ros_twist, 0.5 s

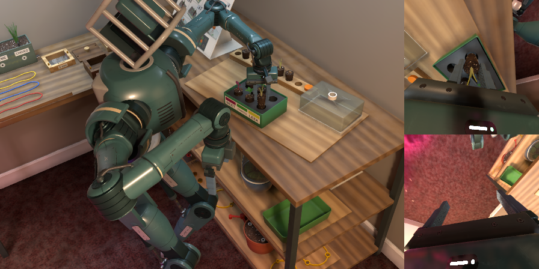R 344 -234 301, 0 0 -100, 0 100 0, 110. L 336 342 124, 0 0 -100, -97 -25 0, 34. Base. Camera 617 -1012 1191, -27 69 -67, 95 31 -7

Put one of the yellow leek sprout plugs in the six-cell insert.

right_twist: {linear: {x: 0.000, y: 0.000, z: 0.000}, angular: {x: 0.00, y: 0.00, z: 0.00}}
right_gripper: {position: 0.110}
left_twist: {linear: {x: 0.001, y: 0.001, z: -0.059}, angular: {x: 0.00, y: 0.00, z: 0.00}}
left_gripper: {position: 0.033}
cmd_vel: {linear: {x: 0.000, y: 0.000}, angular: {z: 0.000}}
